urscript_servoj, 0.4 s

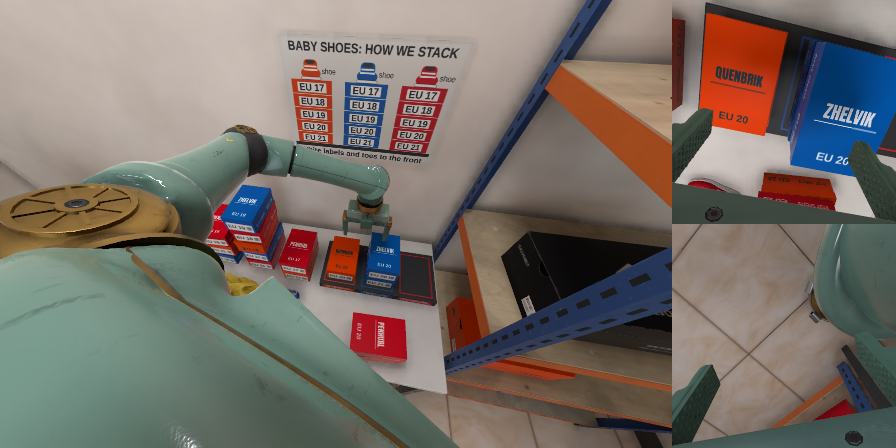R joints -11 19 -45 36 22 -16 36, 26 -310 561, 0 1 -100, 1 100 1, 110. L joints 70 44 -94 88 97 -83 -79, 465 259 946, 1 0 -100, 50 -87 1, 110. Torso joints 472. Base. Head 41 50. Camera 87 50 1505, 48 42 -77, 65 -76 0
servoj([-0.1885, 0.3385, -0.7871, 0.6298, 0.3754, -0.2720, 0.6225]) # right
rq_move(0) # right
servoj([1.2237, 0.7691, -1.6428, 1.5357, 1.6972, -1.4412, -1.3753]) # left
rq_move(1) # left
set_torso([0.472])
set_base([0.000, 0.000, 0.0000])
set_head([0.7140, 0.8797])

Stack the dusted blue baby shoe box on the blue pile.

servoj([-0.1887, 0.3388, -0.7871, 0.6307, 0.3758, -0.2729, 0.6226]) # right
servoj([1.2644, 1.0706, -1.6145, 1.7585, 1.7683, -1.4955, -1.4547]) # left
rq_move(0) # left
set_base([0.000, 0.000, -0.0001])
